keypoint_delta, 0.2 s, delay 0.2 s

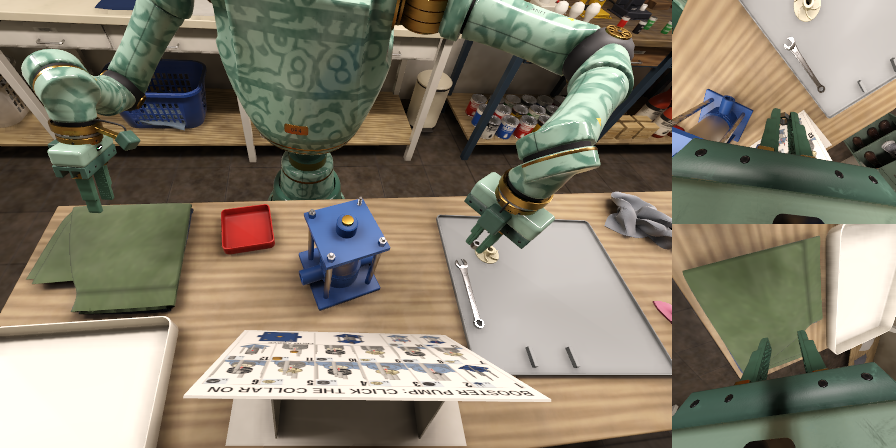R -413 488 387, -7 94 -34, 11 -33 -94, 38. L 291 447 300, -1 100 1, 61 2 -79, 12. Base. Camera 660, 6 81 59, 100 -8 0

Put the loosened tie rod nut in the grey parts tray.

R500500500 L586525454486500506515500494
